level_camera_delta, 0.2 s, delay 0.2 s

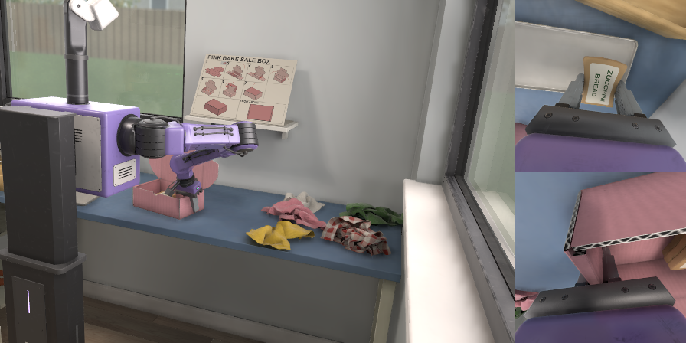R -211 605 1679, 19 93 31, -87 1 49, 13. L -664 548 2030, 0 100 0, 19 0 98, 56. Base. Camera 629, 2 25 97, 100 -7 0

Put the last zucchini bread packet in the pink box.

R500500500500500499495 L517495475500488500499 B500500500
